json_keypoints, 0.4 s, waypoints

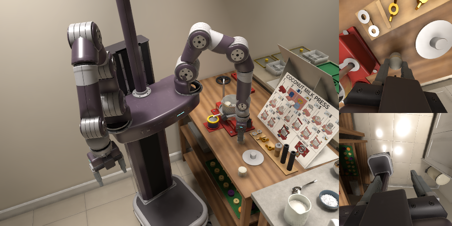R 282 -319 1098, 1 0 -100, -1 -100 0, 78. L 236 374 811, 0 0 -100, 63 -77 0, 34. Base. Camera 931 -422 1831, -68 38 -63, 56 82 -11
{"right": {"points": [280.7, -319.1, 1217.9, 282.0, -269.9, 1098.0, 281.4, -368.3, 1097.9]}, "left": {"points": [235.6, 373.2, 931.2, 252.8, 352.7, 811.1, 218.4, 394.8, 811.3]}, "base": [0.0, 0.0, 0.000]}

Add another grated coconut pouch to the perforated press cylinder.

{"left": {"points": [235.7, 373.8, 1020.6, 253.8, 356.6, 900.6, 218.1, 392.1, 900.7]}}
